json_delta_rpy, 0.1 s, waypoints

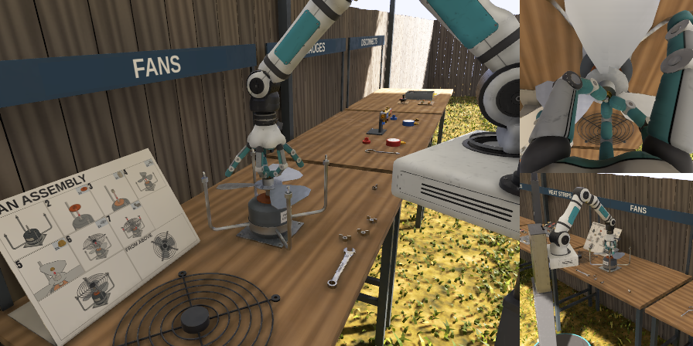R 527 257 174, 0 0 -100, -93 38 0, 9, tips 0 -13 131, 107 -35 134, 8 10 131, -7 10 131, -107 -35 134. Base. Camera -226 779 526, 78 -51 -35, -57 -82 -6

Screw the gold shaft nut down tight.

{"arm": {"position": {"x": 0.1, "y": 0.1, "z": 0.1}, "rotation": {"roll": -0.1, "pitch": 0.0, "yaw": -26.5}, "grip": 0.00, "thumb": {"thumb_x": 0.0, "thumb_y": 3.0, "thumb_z": -1.0}, "index": {"index_x": -5.0, "index_y": 2.0, "index_z": 4.0}, "middle": {"middle_x": -1.4, "middle_y": -0.7, "middle_z": -0.9}, "ring": {"ring_x": 0.4, "ring_y": -1.1, "ring_z": -0.7}, "little": {"little_x": 6.0, "little_y": 2.0, "little_z": 5.0}}, "base": {"forward": 1.0, "left": 0.1, "turn_left": 0.0}}
